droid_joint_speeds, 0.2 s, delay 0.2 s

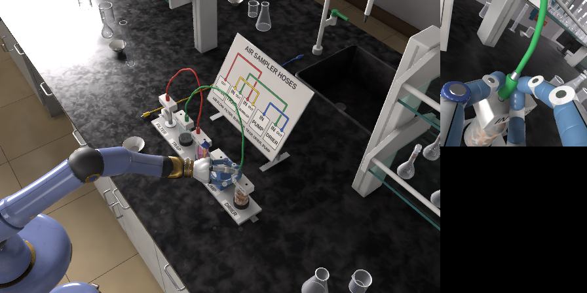R joints -14 61 15 81 40 -61 52, 800 168 995, 97 -21 -8, -21 -98 5, 11, tips 0 -18 149, 8 8 148, -6 8 147. Torso joints 542. Base. Camera 587 -695 2152, 12 64 -76, 98 -18 0

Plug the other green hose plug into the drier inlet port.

[0.02, -0.05, 0.05, -0.07, 0.27, 0.20, -0.25, 0.93, 0.000, 0.041, -0.031, -0.014, -0.018, -0.013, 0.005, -0.007, -0.010, 0.000, 0.000, 0.000, 0.00]
